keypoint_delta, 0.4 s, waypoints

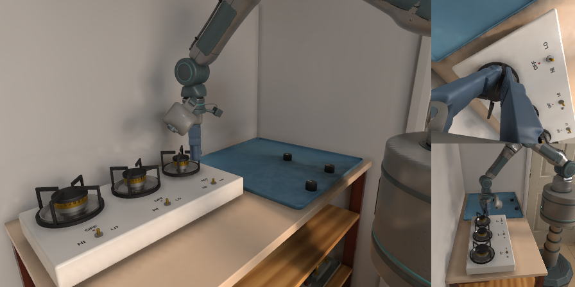R -67 274 798, -1 100 0, 2 0 -100, 5. Base. Camera 387, -1 28 96, 100 3 0

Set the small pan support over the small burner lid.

R500505500500501495500501504 B500500500
